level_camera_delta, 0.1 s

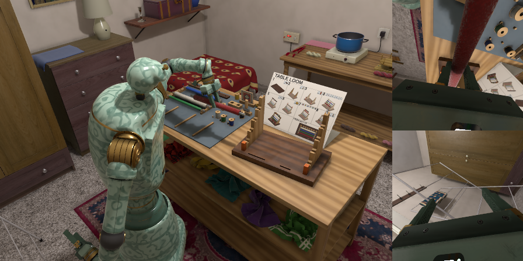R -635 1100 848, -74 -40 54, -8 85 53, 110. L 52 781 1392, 25 94 -22, 65 1 76, 29. Base. Camera 1767, -4 56 83, 100 7 0

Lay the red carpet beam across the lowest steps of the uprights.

R500500500 L534497452499500499471 B500500500
